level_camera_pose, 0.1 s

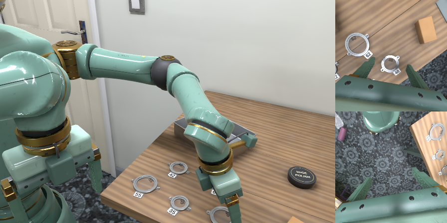R -172 339 308, 0 100 0, 74 0 68, 110. L 132 461 419, 27 96 6, 22 0 -98, 86. Camera 510, 0 48 88, 100 0 0
R457585327500600500574500568110 L533615355527596506522500402086

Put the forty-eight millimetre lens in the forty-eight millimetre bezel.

L533607355526596506522500402110
